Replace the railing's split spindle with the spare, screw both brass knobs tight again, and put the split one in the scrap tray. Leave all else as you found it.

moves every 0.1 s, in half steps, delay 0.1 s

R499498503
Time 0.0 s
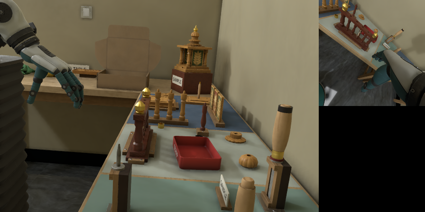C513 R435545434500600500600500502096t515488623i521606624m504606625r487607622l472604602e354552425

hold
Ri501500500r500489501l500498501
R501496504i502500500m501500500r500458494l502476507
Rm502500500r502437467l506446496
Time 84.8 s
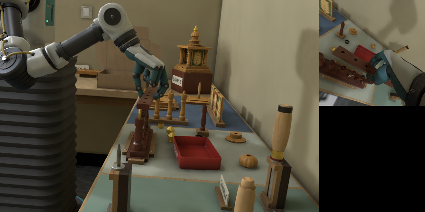C513 R492542458500600500600500490025t515527624i524567625m507567625r490543556l478542551e398531467

R528514398499512498500
R525528406499512498500
R521548414499510498500
R516572436499508498500
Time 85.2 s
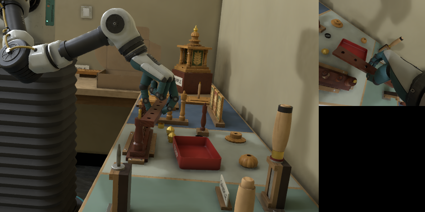C513 R498547435500600501598501481025t515527624i524567625m507567625r490543556l478542551e403525464

R510590461
R505602483
R500602497
R499590506
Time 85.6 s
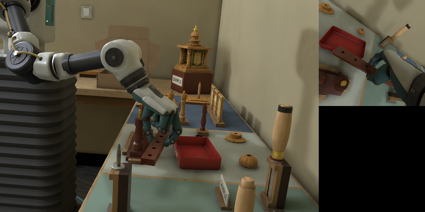C513 R501566427500600501598500479025t515527624i524567625m507567625r490543556l478542551e406526468

R497574505
R497546503
R497528503
R500512503
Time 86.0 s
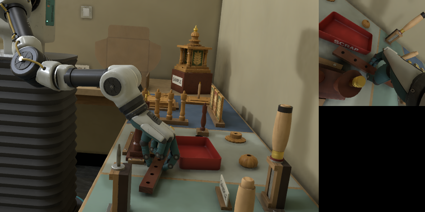C513 R501580427500600500598500479025t515527624i524567625m507567625r490543556l478542551e408530472

R498506504t501514496i499493498m499493498
Rt500505499i500498499m500498499
Rt500499500i500501500m500501500
Rt500497500i500503500m500503500
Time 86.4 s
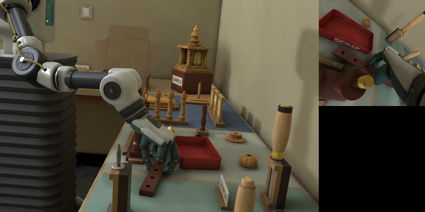C513 R501582427500600500598500479026t515527624i524568625m507568625r490543556l478542551e408530473

Rt500497500i500503500
Rm500502500
Rt500498500
hold
Rt500498500
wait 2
R498476501t501502500i499500500m500499500r500497510l501497508
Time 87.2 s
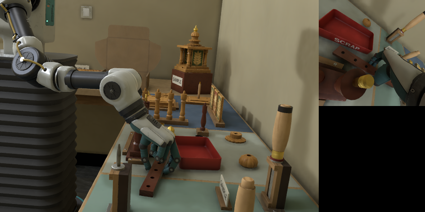C513 R501582427500600500598500479033t515523623i524570625m506571625r490543556l478542551e408530473

R498454501t501507499i499497499m500497499r500497508l501497507
R498422501t501513498i499494499m500494498r500499503l501499502
R497402503t501511498r500500497
R497384505t499494501i501502501m500503501r500500502l500500502
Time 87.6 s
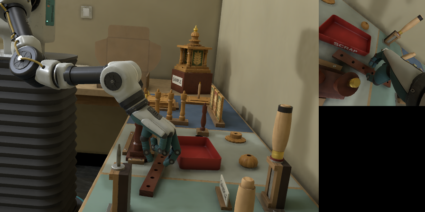C513 R501577427500600500598500479026t515527623i523569624m506569624r490540563l479539557e407529471

R496380511t499490502r500499503l500500502
R489388534500496500500t499491502m500504502l500500502
R481402559501492502500r500500502l500500502
R470432588501490502500
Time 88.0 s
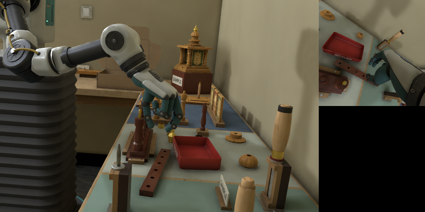C513 R500552430501600500598499479030t515525624i524569625m507570625r490540564l479539558e405525465

R464460606500488500500
R463484617500486500500
R463492617501484502500
R467510609501486502500
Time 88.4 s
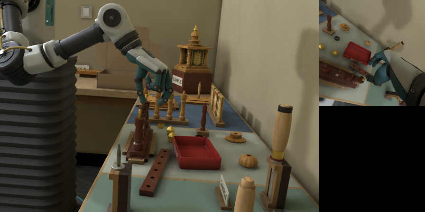C513 R494543449501600499599499487031t515524624i524569625m507570625r490540566l479539560e397528464

R470528593501488502500
R481550559
R493560523
R498556504
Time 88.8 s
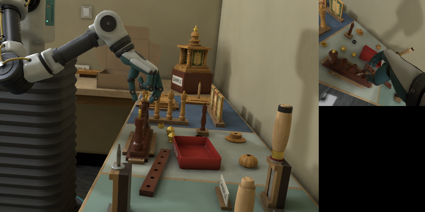C513 R488546466500600499600500495031t515524624i524569625m507570625r490540566l479539560e393536471

R498542501
R498520501
hold
R500498503
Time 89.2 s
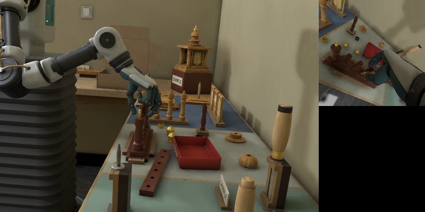C513 R488557467499600500600500495031t515524624i524569625m507570625r490540566l479539560e390539474

Rt500506500i500495500m500494500
Rt500512500i500489500m500488500
Rt500512500i500488500m500488500
Rt501502499i499499499m500498499
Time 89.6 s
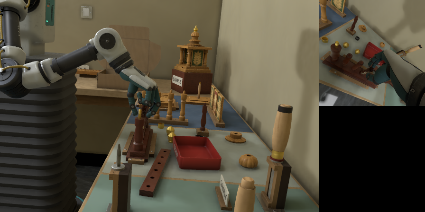C513 R488557467500600500600500495020t515529624i524564625m507564626r490540566l479539560e390539474

Rt501506498i499498499m499497498r500501498l500500499
Rt501512496i499496498m499495497r500500497l501500497
Rt501513496i499493498m500494497r500500497
Rt501511497r500500497l501501497
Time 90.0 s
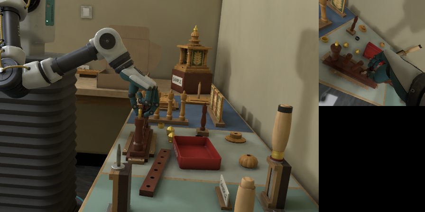C513 R488557467500600500600500495010t515535623i524560625m506559625r490540564l479539558e390539474

Rm500495498r500500497
Rt500510497r500500497l500500498
Rr500500497l500500498
hold
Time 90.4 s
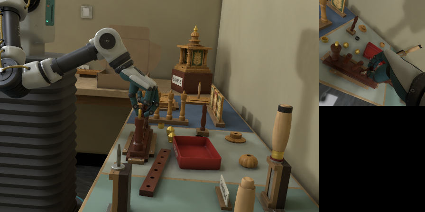C513 R488557467500600500600500495009t515536624i524560625m506559624r490540560l479540555e390539474

R500488503r500501497l500501498
R498470501
R500446500
R503426497500498500500r499501499l500501498
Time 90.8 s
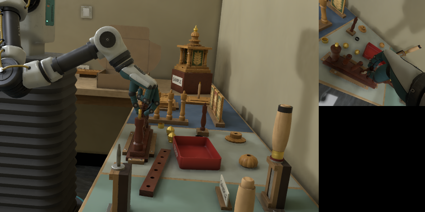C513 R488555467500600500600500495009t515536623i524560625m506559624r490541557l479541553e391539473

R526432484
R557462462500496500500
R584492445500494500500r500502499
R592506439500492500500
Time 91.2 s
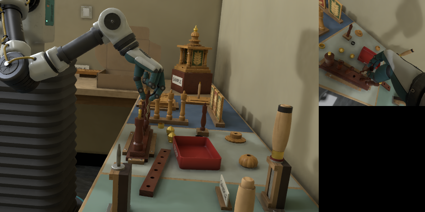C513 R493544463500600500600500497009t515536623i524560625m506559624r490542556l478542551e400534471

R589510439499492498500
R583510441499492498500
R576508447499494498500
R566506455499494498500
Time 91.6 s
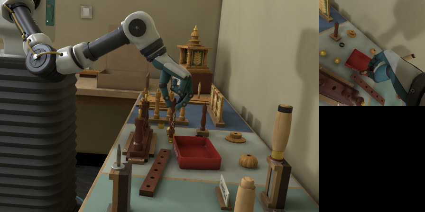C513 R511547450499600501600501502009t515536623i524560625m506559624r490543556l478542551e419525477

R557506459
R546504468497496497500
R535502477
R520500487
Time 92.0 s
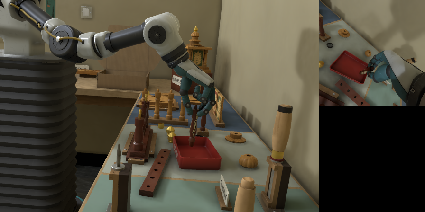C513 R523548442499600501600501505009t515536623i524560625m506559624r490543556l478542551e433510480

hold
hold
hold
Rt499510497
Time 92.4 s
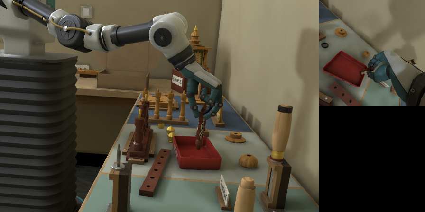C513 R527549440500600501600500506009t515536623i524560625m506559624r490543556l478542551e437504481

R497496503
hold
R497504503t500507498i499496499m500496499
R495518504t500505498i499497499m500497499
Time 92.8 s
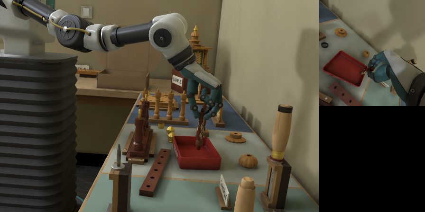C513 R527549440500600500600500506009t514535624i524560625m506559624r490543556l478542551e437504481

R495532504t500504499
R495540504m500497499
R495536504t500504499i500498500m500498499r500500501l500500501
R495526504
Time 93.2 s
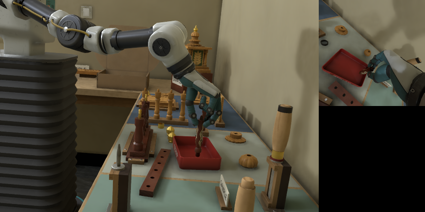C513 R527555440500600501600500506010t513534624i524560625m506559625r490543556l478542551e437504482

R495514507t501504499r500499501
R496502514r500499501l501499501
R493498523t501503499
R493498533r500500501
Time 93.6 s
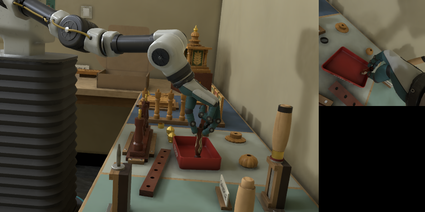C513 R527560441500600500600500506011t514534624i524560625m506559625r490542557l478541552e437505482

R493502542l500500501
R492508550
R493516555
R494524553
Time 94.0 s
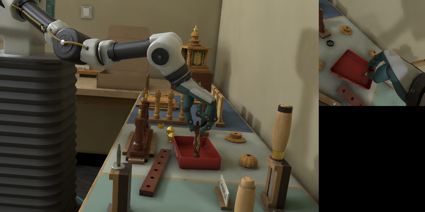C513 R526561448500600500600500506011t514534624i524560625m506559624r490542558l478541553e433515484

R494530551
R495536548m500499500r500500501
R496540539
R496542534
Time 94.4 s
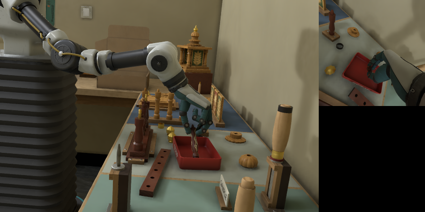C513 R525567458500600500600500506012t514533624i524560626m506559624r490542558l478541553e429523489

R496540527
R496536521
R497530512
R498524510t501503500m500499500
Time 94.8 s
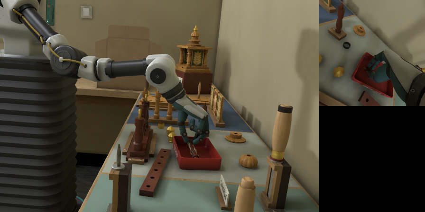C513 R525576463500600500600500506008t514535623i524559625m506559625r490542559l478541553e428527493

R498514507t501502500m500499500
R497510505498498501500
Rt501501500
R498510504t500499500m500501500
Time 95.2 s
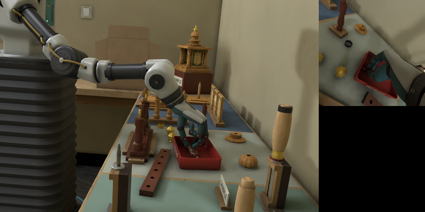C513 R525579464501600500600499506006t514537623i524558625m506559625r490542559l478541553e428527494

Rt500497500i500503500m500503500
Rt500495500i500505500m500505500
hold
hold
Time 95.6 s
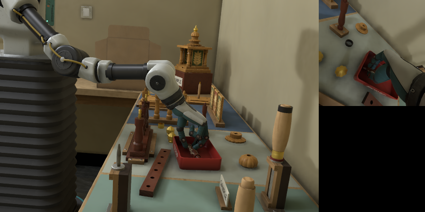C513 R525580464500600500600500507014t514532623i524561625m506562625r490542559l478541553e429527494

R497494503
hold
hold
hold
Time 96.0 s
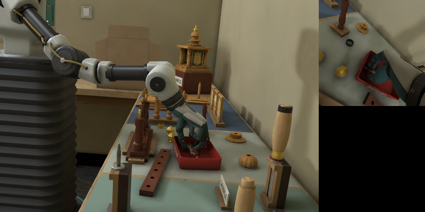C513 R525581464500600500600500507017t514531623i524563625m506564625r490542559l478541553e429527494

Rt500501500
Rt500497500i500504500m500504500r500500501l500500501
R497480503t501495500i500505500r500500502
R497460503t501495501m500504501l500500502
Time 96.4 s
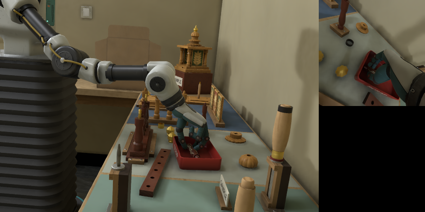C513 R525581464500600500600500507018t514531623i524564625m506564625r490542559l478541553e429527494

R497436503t501496501i500503500r500500502l501498503
R499422506r500500502l501498503
R511422532500504500500l501499503
R523430566500506500500r500500502l500500502
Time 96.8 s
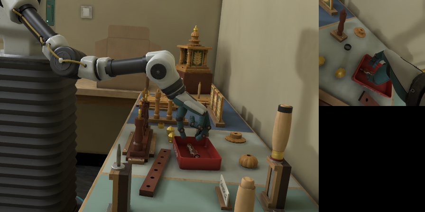C513 R525572464500600500600500507028t515526624i524568625m506568625r490542561l479540556e428527493

R531444596500506500500l500500502
R535452605500506500500
R536458609500508500500r500499501
R537460606500508500500
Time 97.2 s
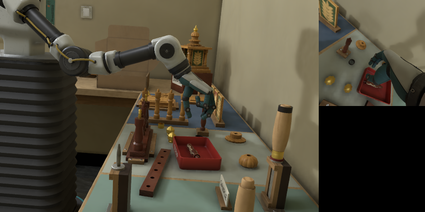C513 R531559481500600500600500503029t515525624i524569625m506568625r490542564l479539559e433526503

R536462602500508500500r500499501
R533466592500506500500r500499501
R522472569500504500500
R514480546r500499501
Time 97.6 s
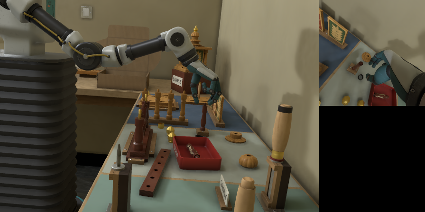C513 R537552499500600500600500497029t515525624i524569625m506568625r490541565l479539559e439522518

R506488523500502500500
R503492513
R499496508
hold
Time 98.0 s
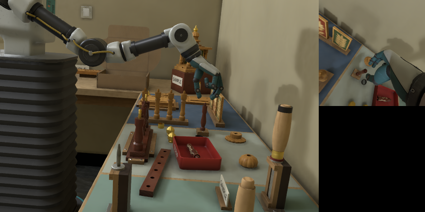C513 R541549507500600500600500496029t515525624i524569625m506568625r490540566l479539559e441519522

hold
hold
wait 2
R498510501
R498524501
